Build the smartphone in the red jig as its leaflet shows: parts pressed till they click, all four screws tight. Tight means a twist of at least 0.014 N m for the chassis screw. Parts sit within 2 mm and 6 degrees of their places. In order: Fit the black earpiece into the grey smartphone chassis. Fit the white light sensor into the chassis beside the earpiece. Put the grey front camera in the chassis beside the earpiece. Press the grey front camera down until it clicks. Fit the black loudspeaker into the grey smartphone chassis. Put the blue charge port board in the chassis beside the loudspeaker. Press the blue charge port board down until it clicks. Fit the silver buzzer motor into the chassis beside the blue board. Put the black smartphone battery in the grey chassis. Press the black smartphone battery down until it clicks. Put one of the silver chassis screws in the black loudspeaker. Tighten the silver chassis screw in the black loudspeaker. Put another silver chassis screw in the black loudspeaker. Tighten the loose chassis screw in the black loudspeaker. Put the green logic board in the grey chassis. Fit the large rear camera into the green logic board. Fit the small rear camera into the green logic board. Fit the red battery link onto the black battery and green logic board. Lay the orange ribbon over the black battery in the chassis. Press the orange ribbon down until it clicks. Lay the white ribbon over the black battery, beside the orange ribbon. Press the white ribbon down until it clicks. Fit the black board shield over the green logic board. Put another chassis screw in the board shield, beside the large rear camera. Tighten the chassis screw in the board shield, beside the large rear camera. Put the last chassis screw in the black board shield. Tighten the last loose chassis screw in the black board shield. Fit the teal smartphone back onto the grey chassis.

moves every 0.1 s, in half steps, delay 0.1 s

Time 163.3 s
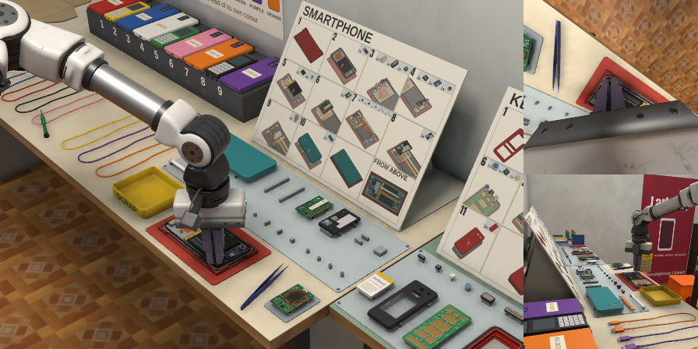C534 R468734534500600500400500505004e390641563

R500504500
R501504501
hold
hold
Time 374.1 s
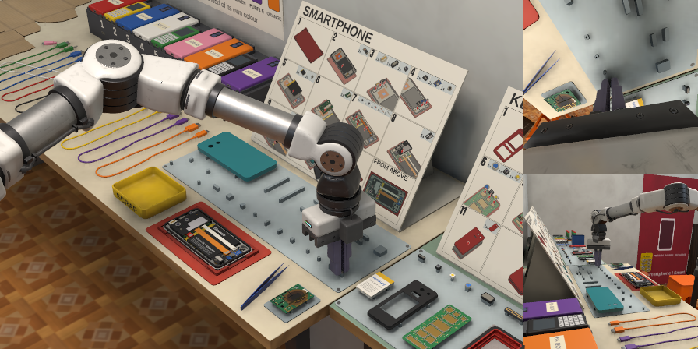C534 R519736527501600499587500549004e435654549

hold
R500512500500500500497
hold
hold
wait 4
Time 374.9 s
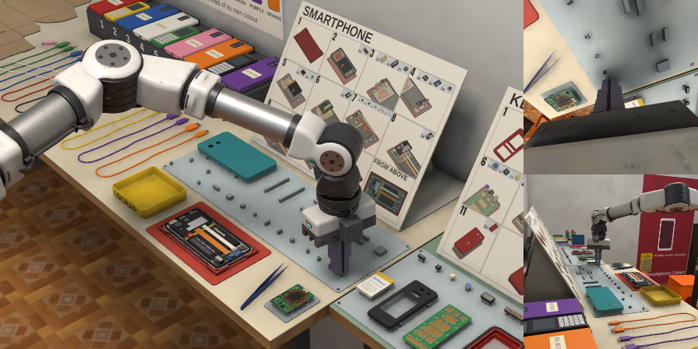C534 R519736527501600499587500549003e435654549

hold
R500512500500500500509
hold
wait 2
R500512500501500501509
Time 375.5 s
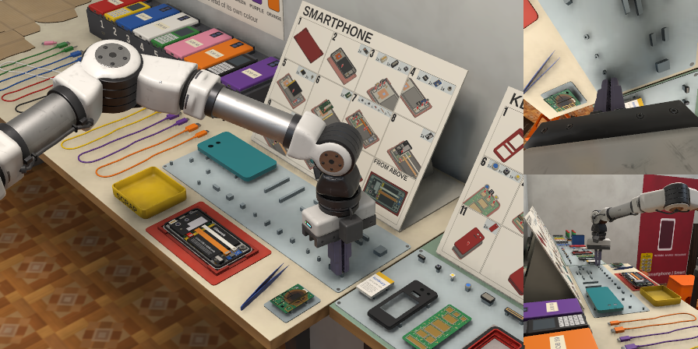C534 R520736527501600499587500549003e434654549

hold
hold
R499508499
R499504499
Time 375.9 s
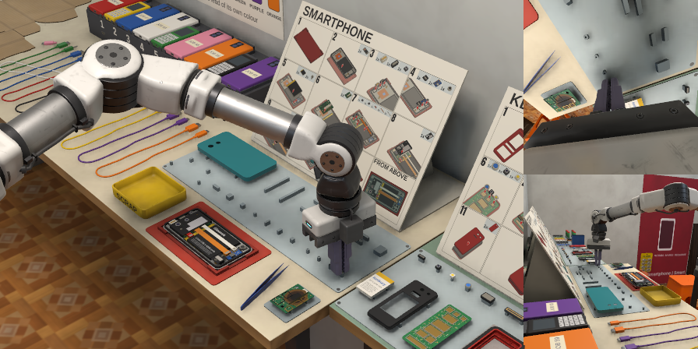C534 R520736527501600499587499549004e435654549

R500500500
R500494500
R500490500500500500509
R500490500
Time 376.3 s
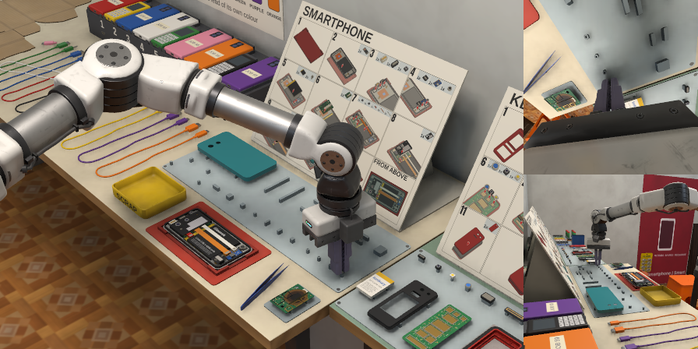C534 R519735527501600499587500549004e435653549

R500494500
hold
hold
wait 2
R496488502
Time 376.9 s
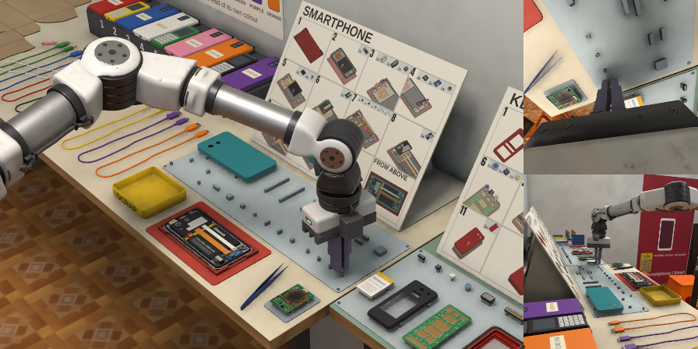C534 R519734527501600499587500549004e434652549

R490476505
R467476521500498500500
R441486541499498501500
R421496558499498501500
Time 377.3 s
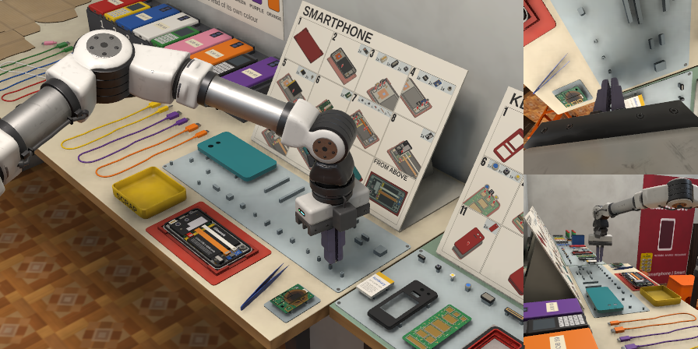C534 R515731530501600500587499549004e432650550

R412498561499498501500
R408500562
R408502562500496500500
R408502562
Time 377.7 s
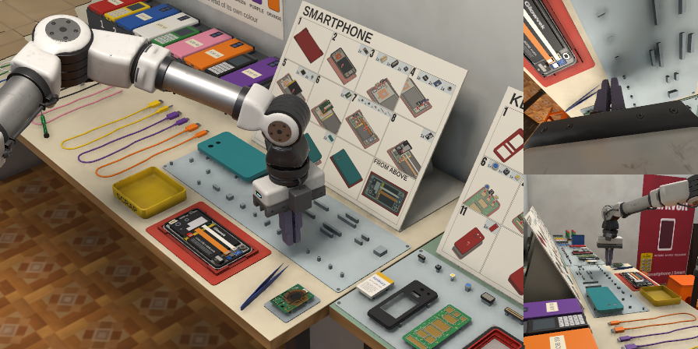C534 R496730543501600499586500551004e410646560

R408502562500496503500
R409500561
R409502561
R408502562500498500500
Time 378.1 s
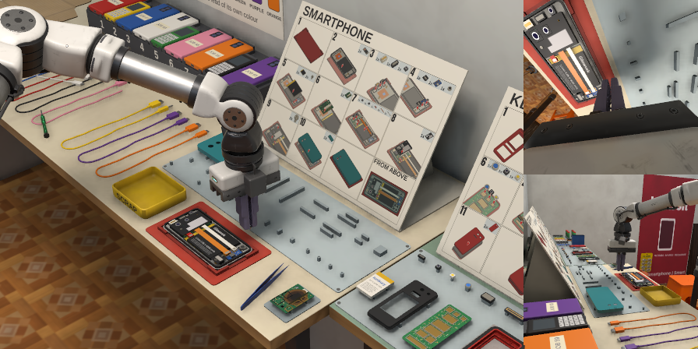C534 R480730554500600499585500552004e396644563

R408502562500496500500
R415502558
R426504552
R449512535
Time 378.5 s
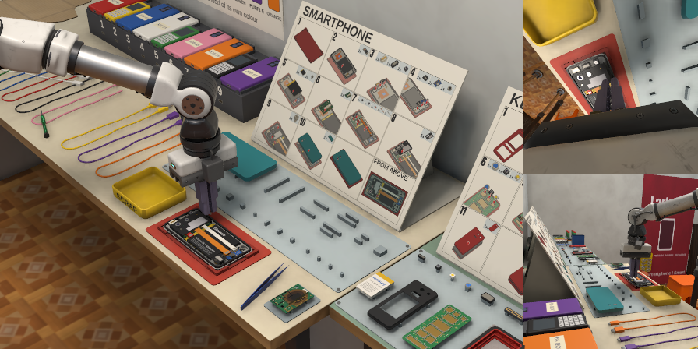C534 R460731567500600499584500554004e375643564

R473518518
R492516506
R497508503501498501500
hold
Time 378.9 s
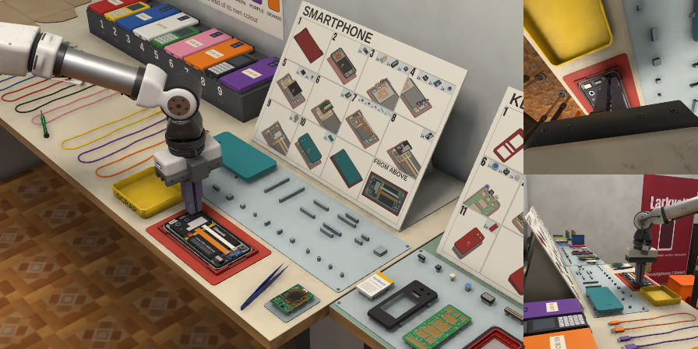C534 R457734570500600499584500554004e372644564

hold
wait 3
R503500500500492500500
R503500500500484500500e504490498
hold
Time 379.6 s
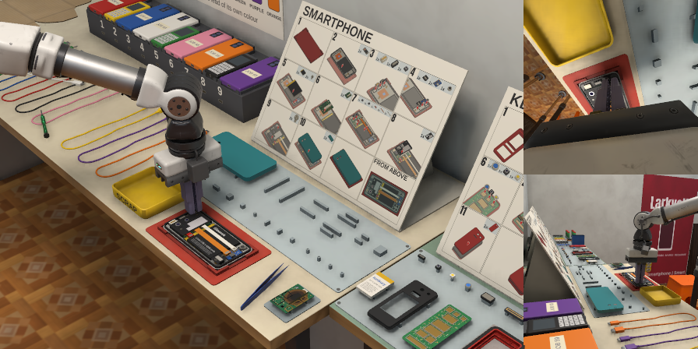C534 R457734570500600500583500556004e372644564

R500498500500494500500
hold
R500500500
hold
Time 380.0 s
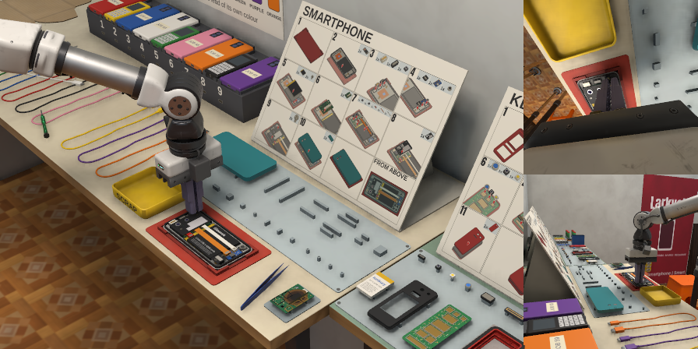C534 R457734570500600500579500561004e373642564

hold
R500500497500498500500
R500502497500496500500
R499502499500496500500
hold
R500500500
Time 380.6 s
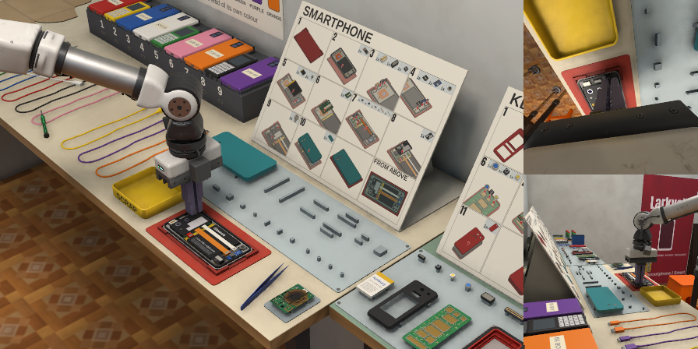C534 R457734569500600500578501562004e373642564

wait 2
R501498501500504500500
R501498501500508500500
R501498501500508500500
hold
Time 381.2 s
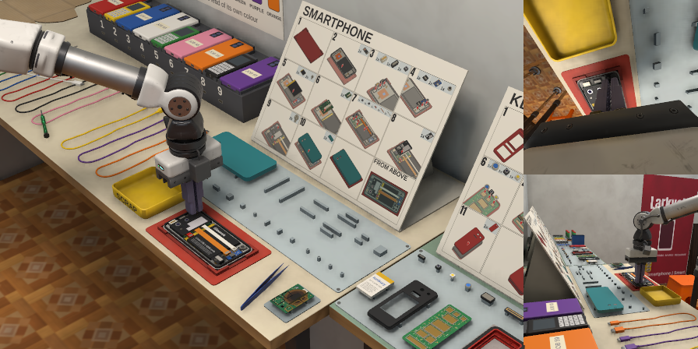C534 R457734569500600500579500561004e373642564

hold
hold
R500500500500514500500
R500500500500528500500
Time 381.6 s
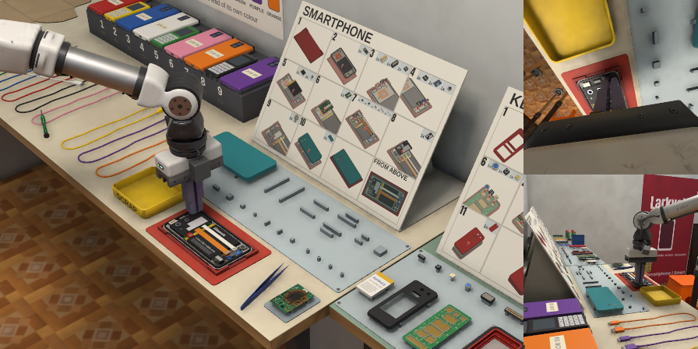C534 R457733570500600500581500559004e373643564

R500502500500524500500
R499504501
R500506500
R500506500
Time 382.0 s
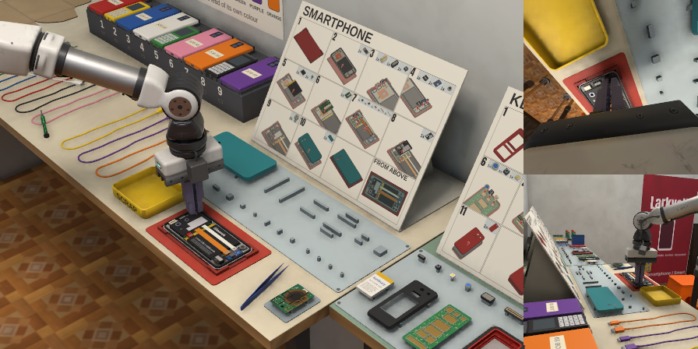C534 R457734570500600500588500548004e373643564

hold
hold
hold
hold
R500500500500508500500
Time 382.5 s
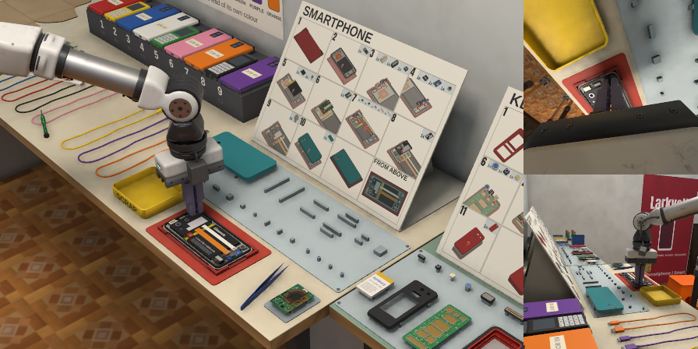C534 R457735570500600500588500548004e373644564

R500502500500542500500
R503502500501578501500
R503502500501598501500
R503502500501604501500
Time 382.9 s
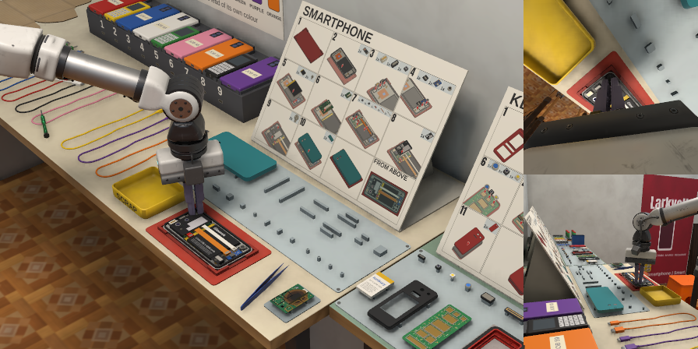C534 R458735570500600500599500515004e373645564

R504502498501606501500
R503500497501606501500
R503500497501606501500
R500502497501604501500
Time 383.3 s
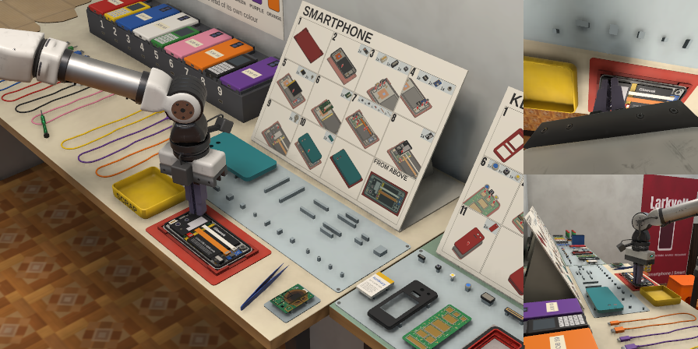C534 R459735569500600502579501438004e373648565

R500502497501604501500
R500500497501598501500
R500500500501564501500
R500500500501528501500
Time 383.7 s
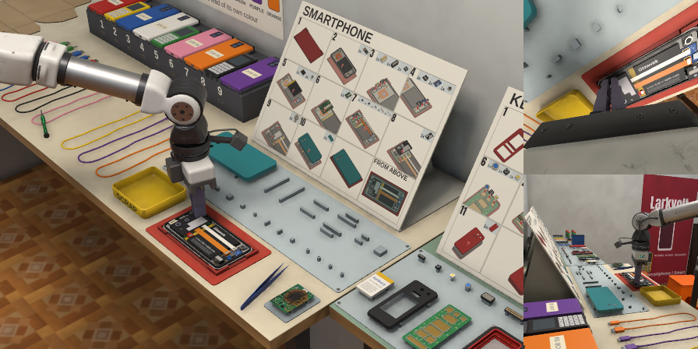C534 R459735569501600502527501404004e372649565

hold
hold
R499500501500498500510
R499500501500498500505
hold
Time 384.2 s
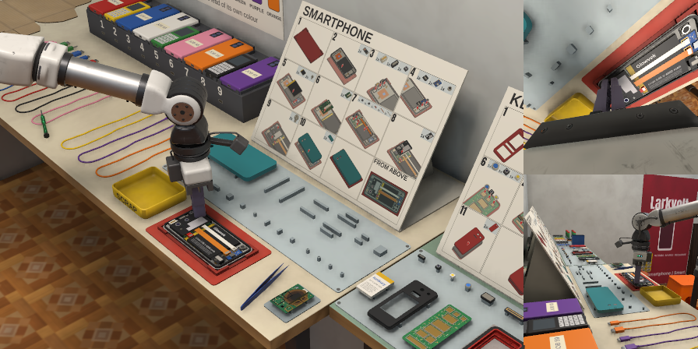C534 R459735569501600502525502403004e372649565

R499500501500500500500
hold
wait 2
R500496503
R500494500500492500500
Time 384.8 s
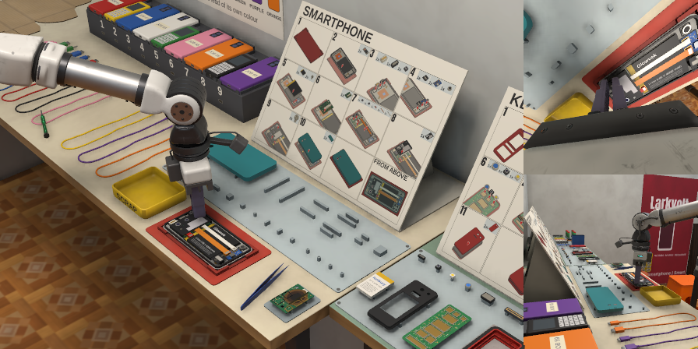C534 R459735569501600502525502403008e372649565

R497496497497452500500
R493498496494408500500
R493500499494380500500
R497500500496374499500
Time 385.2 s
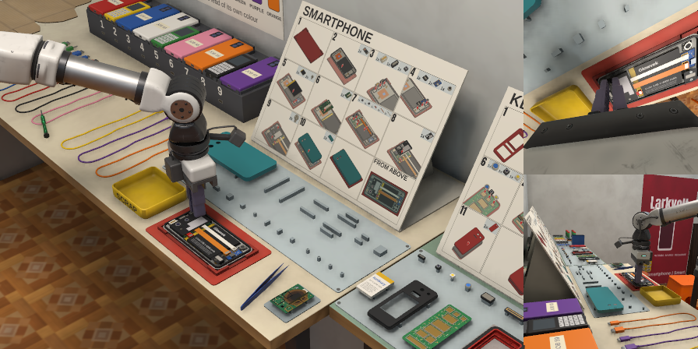C534 R458734568500600500553500415008e372649565

R500500500499374499500
R501500499499374499500
R501500499499374499500
R501500501499374499500e504476496
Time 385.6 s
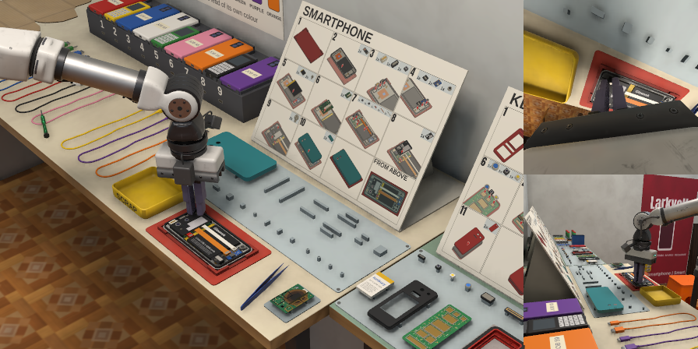C534 R458734568501600499599499486008e372646564

R501498501499374499500
R501498501499374499500
R500500500499374499500
R500500500499374499500
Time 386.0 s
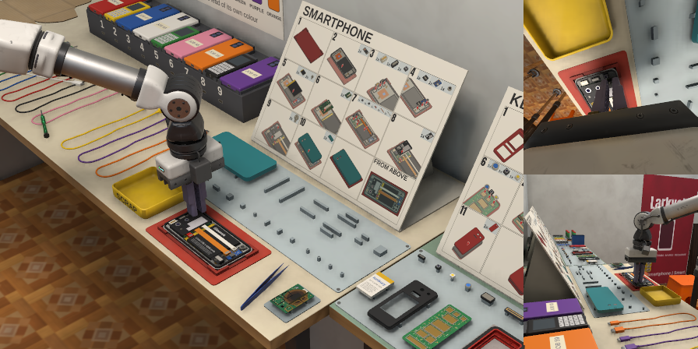C534 R458734569502600500574498567008e373642563

R500500500499374499500
R501500501499374499500
R501500501499374499500e503498500
R499500501499374499500
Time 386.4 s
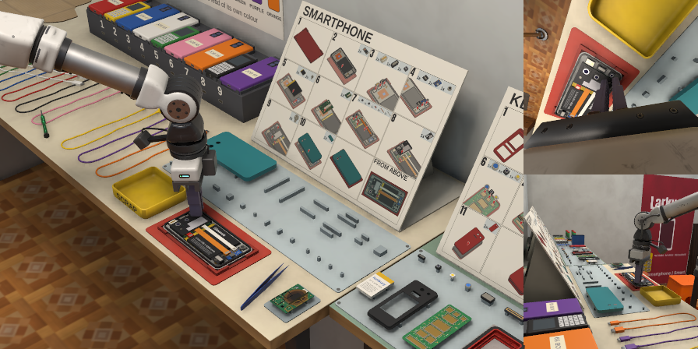C534 R458734569502600501497499600008e375638562

R497500500499374499500e500500500
R499500501499374499500
R500500500499374499500e497510503
R499500501499374499500
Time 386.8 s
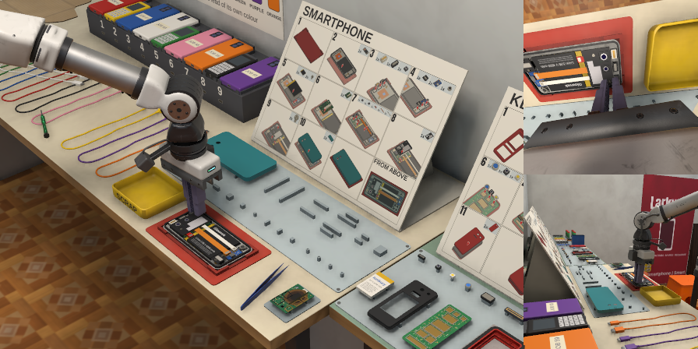C534 R458734569501600502421500562008e375637562

R499500499499374499500
R500500500499374499500e508490497
R499500499499374499500e497510503
R499500499499374499500
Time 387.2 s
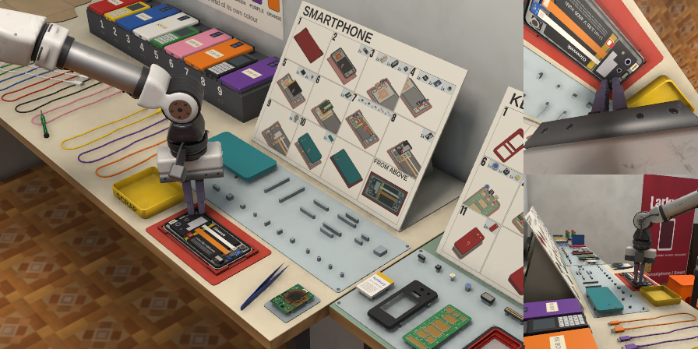C534 R458734569500600502402501480008e376637562

R500500500499374499500
R500500500499382499500
R500500500497422500500
R500500500
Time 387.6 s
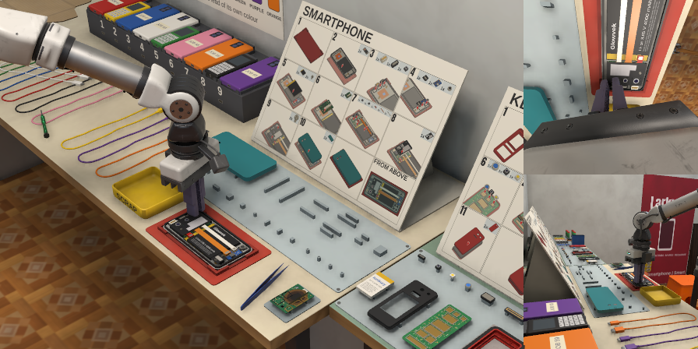C534 R458734569500600501451501413008e377636562

R500506500
R500510500
R500510500
hold
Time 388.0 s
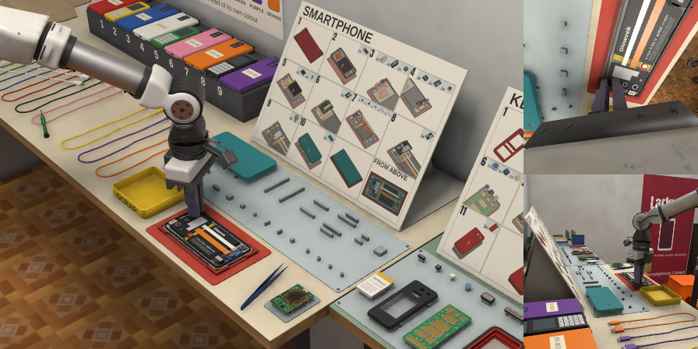C534 R458735569499600500464500407008e377636562

hold
R500504500500500500497
R500502500
hold
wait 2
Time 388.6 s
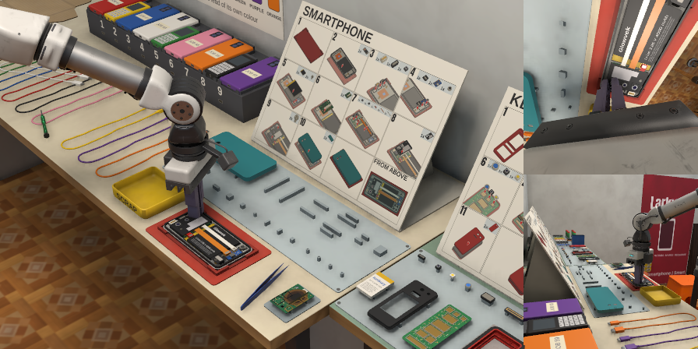C534 R458735568499600500464500407003e377636562

hold
hold
hold
R500502503503526500500
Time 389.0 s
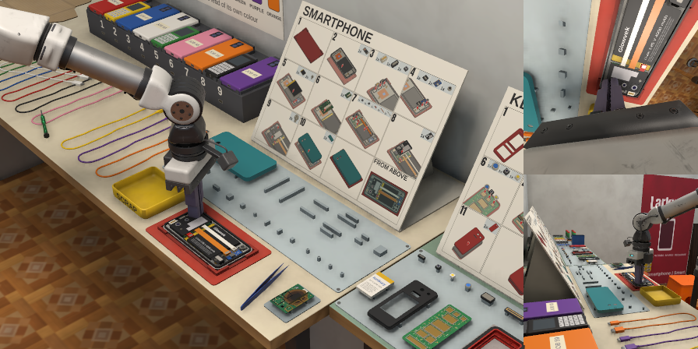C534 R458735568499600500464500407003e377636562

R500502503503572500500
R501502501503610500500
R501502501501624501500
R503502503503628500500
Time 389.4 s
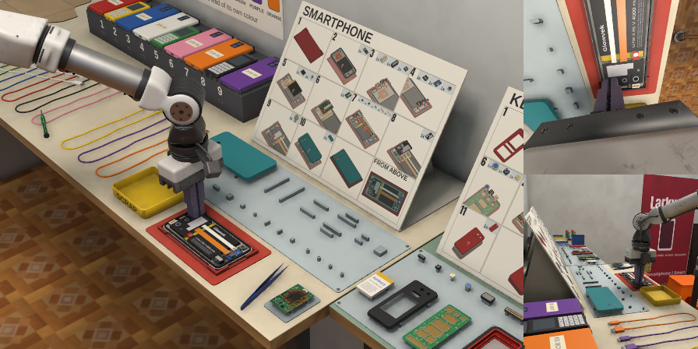C534 R458735568500600501423500437003e376638563

R503502503503628500500
R503504503503628500500
R501504501503628500500
R501504501503628500500
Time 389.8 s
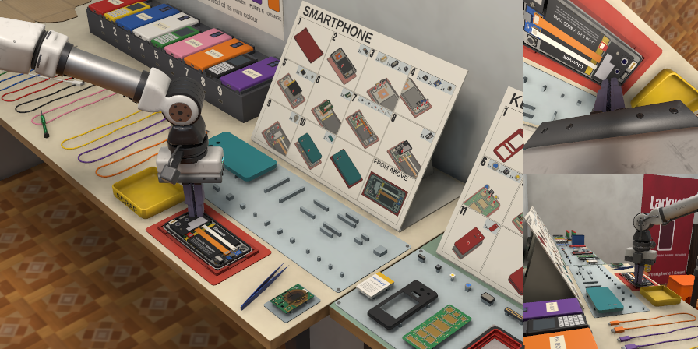C534 R458735568500600502402500518003e375641563

R501504501503628500500
R501504501501628501500
R503504500501628501500
R503504500503628500500
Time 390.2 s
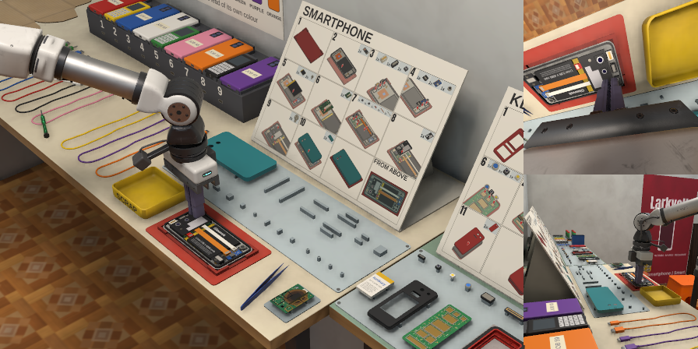C534 R458735568501600501451500587003e373644564

R503504500501628499500
R500504500501628499500
R500504500501628501500
R500504500503628500500
